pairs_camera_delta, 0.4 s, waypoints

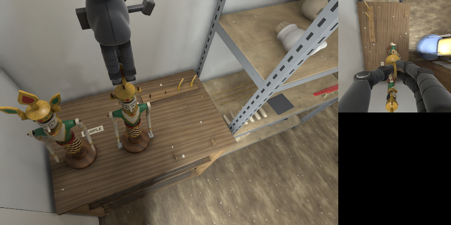R -112 -98 459, -4 54 84, 31 81 -50, 1, tips 0 -12 177, 15 10 179, -15 12 178. Base. Camera 801, 9 -49 -87

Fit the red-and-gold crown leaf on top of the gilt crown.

position x=-6 y=+3 z=+7 rotation rx=-1.4 ry=+2.5 rz=-1.5 grip=-1 thumb thumb_x=+0 thumb_y=+7 thumb_z=-3 index index_x=+0 index_y=-7 index_z=-4 middle middle_x=+0 middle_y=-5 middle_z=-2 | base forward=+0 left=+0 turn_left=+0.0
